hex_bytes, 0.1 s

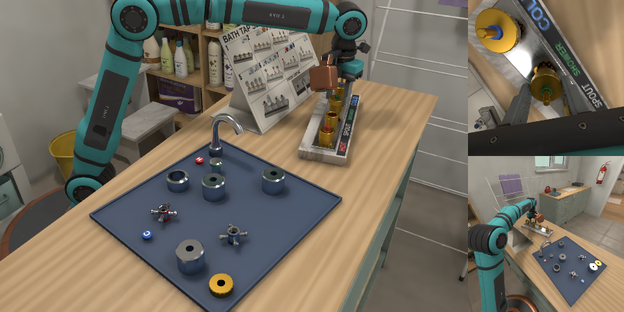R 297 572 1107, 0 100 0, 73 0 -69, 45. Base. Camera 652, -1 58 82, 100 1 0

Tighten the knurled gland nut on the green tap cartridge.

80080080080080080077A800800800
